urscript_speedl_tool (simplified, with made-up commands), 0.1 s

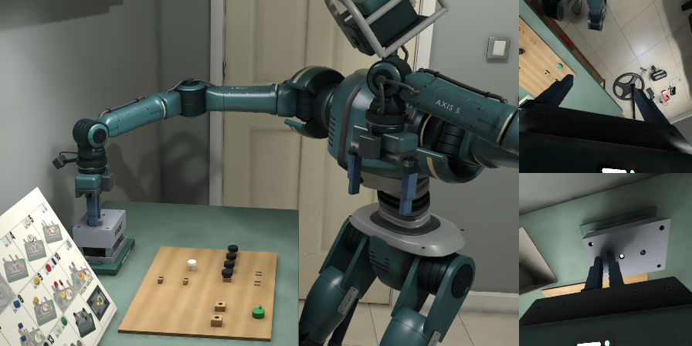R -371 553 1366, 0 100 0, 6 0 100, 11. L 219 357 1026, 0 100 0, 60 0 -80, 110. Base. Camera 671, 1 30 95, 100 -3 0

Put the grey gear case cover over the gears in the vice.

right: speedl(in_tool([0.000, 0.000, 0.000, 0.00, 0.00, 0.00]), a=5)
right: rq_move(255)
left: speedl(in_tool([0.000, 0.000, 0.000, 0.00, 0.00, 0.00]), a=5)
left: rq_move(0)
set_base([0.000, 0.000, 0.00])
